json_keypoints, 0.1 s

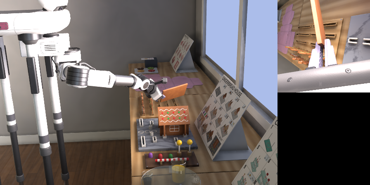R 716 37 953, 49 67 -55, 38 -74 -56, 6. Base. Camera 589 -1731 1529, 0 95 -30, 100 -1 -4
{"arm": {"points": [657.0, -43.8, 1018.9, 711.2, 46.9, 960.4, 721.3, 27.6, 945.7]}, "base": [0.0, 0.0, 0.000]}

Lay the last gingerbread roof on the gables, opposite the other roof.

{"arm": {"points": [637.2, -73.2, 1023.2, 700.9, 10.4, 964.5, 706.0, -4.7, 952.0]}, "base": [0.0, 0.1, 0.000]}
